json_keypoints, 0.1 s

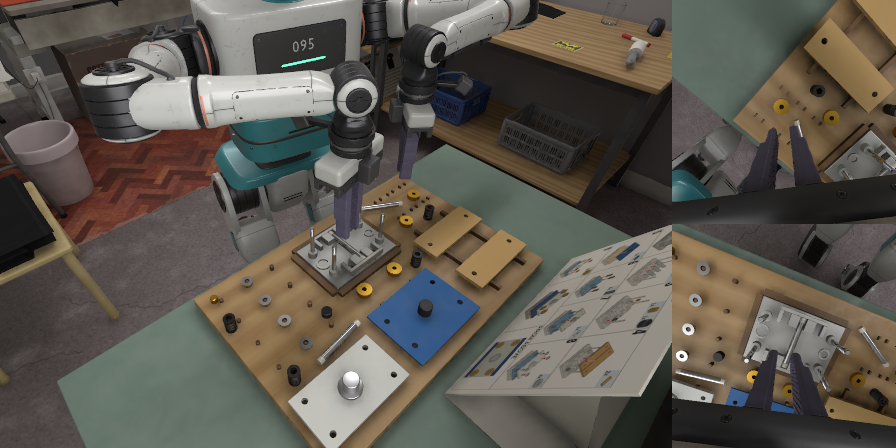R 454 -78 113, 0 0 -100, -42 91 0, 19. L 358 126 104, 0 0 -100, 89 -45 0, 17. Base. Camera 890 -369 619, -62 38 -69, 51 86 1
{"right": {"points": [453.3, -78.1, 233.0, 461.9, -96.0, 113.0, 445.4, -60.3, 113.0]}, "left": {"points": [357.7, 125.9, 224.1, 374.4, 117.6, 104.1, 341.0, 134.5, 104.1]}, "base": [0.0, 0.0, 0.000]}

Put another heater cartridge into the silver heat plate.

{"right": {"points": [480.1, -97.6, 253.9, 491.6, -114.9, 133.9, 468.3, -80.0, 134.0]}, "left": {"points": [357.7, 125.5, 224.4, 374.4, 117.2, 104.4, 341.0, 134.1, 104.4]}}
